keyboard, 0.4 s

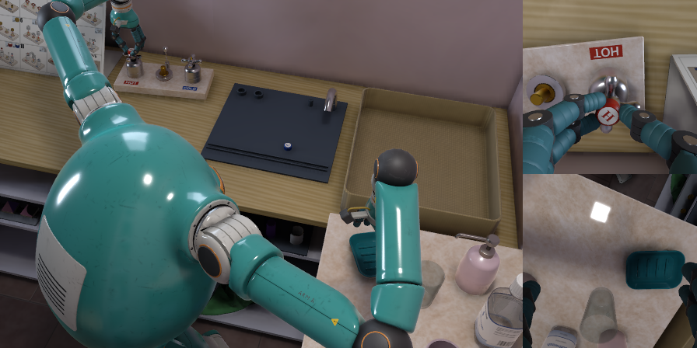R 238 933 671, -1 100 0, -18 0 98, 126, tips 0 -75 146, 12 74 147, -12 74 147. L -409 1057 1542, 1 100 0, -96 1 28, 13, tips 0 16 145, 12 -12 146, -12 -16 146. Base. Camera 1187, 1 73 68, 100 -1 0

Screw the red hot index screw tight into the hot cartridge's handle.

L> a1 w2 e50 x13 thumb 0 -2 -2 index 0 2 -1 middle 0 2 -1
